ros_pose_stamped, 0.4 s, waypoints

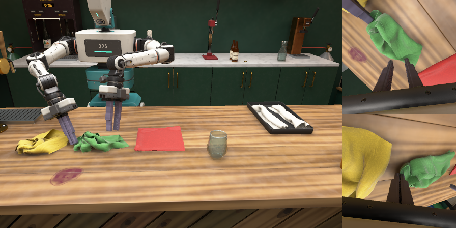R 687 -1 945, 31 39 -87, -6 92 39, 2. L 668 161 1000, 36 -6 -93, -80 49 -34, 31. Base. Camera 1569 420 1463, -91 -2 -40, -3 100 1
right_pose: {position: {x: 0.6867, y: -0.0013, z: 0.9453}, orientation: {x: 0.001, y: 0.966, z: 0.204, w: 0.160}}
right_gripper: {position: 0.0018}
left_pose: {position: {x: 0.6678, y: 0.1605, z: 1.0002}, orientation: {x: -0.490, y: 0.852, z: -0.115, w: 0.143}}
left_gripper: {position: 0.0310}
base: {forward: 0.0000, left: 0.0000, turn_left: 0.000}

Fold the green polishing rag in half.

right_pose: {position: {x: 0.6867, y: -0.0017, z: 0.9447}, orientation: {x: 0.001, y: 0.966, z: 0.204, w: 0.160}}
right_gripper: {position: 0.0008}
left_pose: {position: {x: 0.6711, y: 0.1509, z: 0.9970}, orientation: {x: -0.599, y: 0.784, z: -0.114, w: 0.117}}
left_gripper: {position: 0.0280}
base: {forward: 0.0001, left: 0.0000, turn_left: 0.000}
